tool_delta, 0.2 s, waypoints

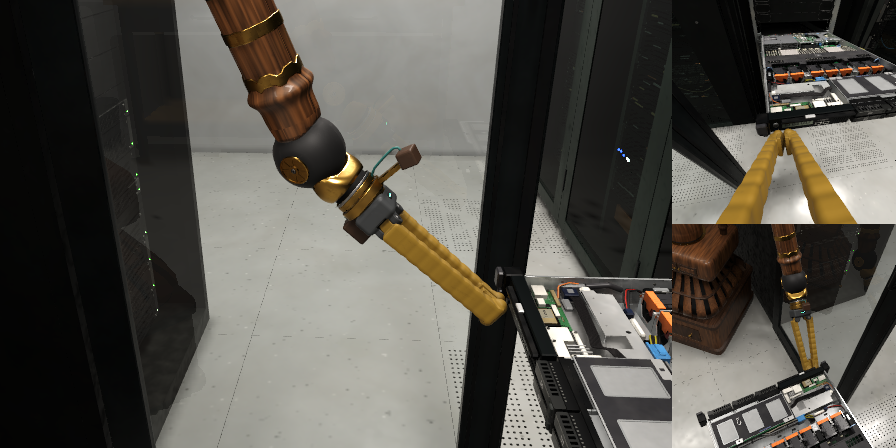R 204 463 720, 75 64 -16, -13 -9 -99, 0. Camera 1190, 0 43 90, 100 1 0

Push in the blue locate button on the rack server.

R487502484500500500540
